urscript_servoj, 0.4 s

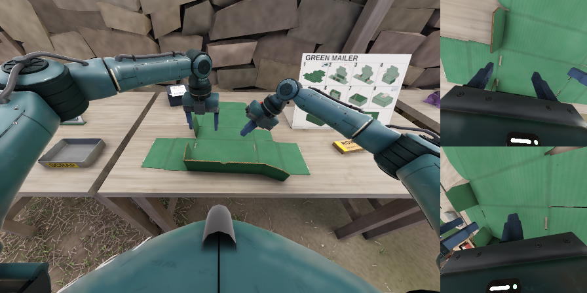R joints 71 35 -68 81 96 -73 42, 547 -96 833, 5 55 -83, -2 -83 -56, 0. L joints 98 15 -99 70 99 -87 50, 542 58 870, 0 1 -100, -7 -100 -1, 82. Torso joints 275. Base. Head 0 46. Camera 110 -1 1204, 70 0 -72, -1 -100 0
servoj([1.2356, 0.6193, -1.1835, 1.4167, 1.6814, -1.2804, 0.7293]) # right
rq_move(255) # right
servoj([1.7155, 0.2593, -1.7200, 1.2268, 1.7366, -1.5183, 0.8782]) # left
rq_move(66) # left
set_torso([0.275])
set_base([0.000, 0.000, 0.0000])
set_head([-0.0059, 0.7991])

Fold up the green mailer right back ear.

servoj([1.4085, 0.5775, -1.3100, 1.1900, 1.5146, -1.5847, 0.6350]) # right
servoj([1.6494, 0.2359, -1.7408, 1.4033, 1.6678, -1.4353, 1.0806]) # left
rq_move(22) # left
set_base([0.000, 0.000, 0.0001])
set_head([-0.0077, 0.7989])
